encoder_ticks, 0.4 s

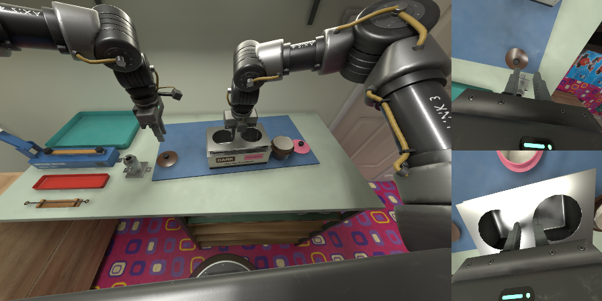R joints 112 12 -111 96 -70 8 -8, 570 -95 129, 20 1 -98, 4 -100 0, 25. L joints 124 20 -119 99 -69 29 -102, 534 178 186, 0 0 -100, -100 -3 0, 28. Torso joints 716. Camera 128 -7 540, 66 -6 -75, -9 -100 0
3326,2183,786,3144,1254,2143,1957,25,3456,2276,693,3177,1267,2373,889,28,716

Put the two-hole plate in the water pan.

3310,2182,781,3145,1261,2126,1959,0,3456,2276,693,3178,1267,2373,890,28,716
